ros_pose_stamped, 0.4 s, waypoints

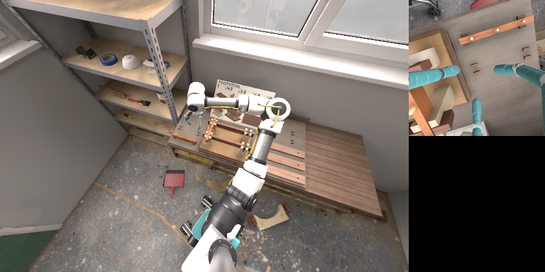R 529 -423 183, 6 1 -100, 89 -45 5, 62, tips 0 -37 199, 33 18 200, -32 19 200. Base. Head -50 60. Camera 147 -54 949, 32 -38 -87, -77 -64 0
pose: {position: {x: 0.5286, y: -0.4230, z: 0.1826}, orientation: {x: 0.851, y: 0.524, z: 0.030, w: 0.011}}
gripper: {position: 0.0619}
thumb: {thumb_x: 0.0000, thumb_y: -0.0373, thumb_z: 0.1993}
index: {index_x: 0.0326, index_y: 0.0182, index_z: 0.1996}
middle: {middle_x: -0.0324, middle_y: 0.0186, middle_z: 0.1998}
base: {forward: 0.0000, left: 0.0000, turn_left: 0.000}
head: {pan: -0.872, tilt: 1.047}

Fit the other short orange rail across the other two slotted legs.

pose: {position: {x: 0.5602, y: -0.3694, z: 0.1354}, orientation: {x: 0.956, y: 0.294, z: 0.010, w: -0.001}}
gripper: {position: 0.0626}
thumb: {thumb_x: 0.0000, thumb_y: -0.0374, thumb_z: 0.1992}
index: {index_x: 0.0327, index_y: 0.0180, index_z: 0.1989}
middle: {middle_x: -0.0331, middle_y: 0.0182, middle_z: 0.1992}
base: {forward: -0.0001, left: 0.0000, turn_left: 0.000}
